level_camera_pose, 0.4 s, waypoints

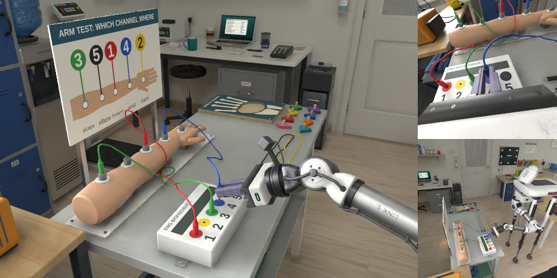R 33 453 694, -83 41 38, 41 -1 91, 10. Base. Camera 540, 0 42 91, 100 0 0
R508613423417541538541499591010 B500500500

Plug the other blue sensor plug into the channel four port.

R508618423417540538541499591000
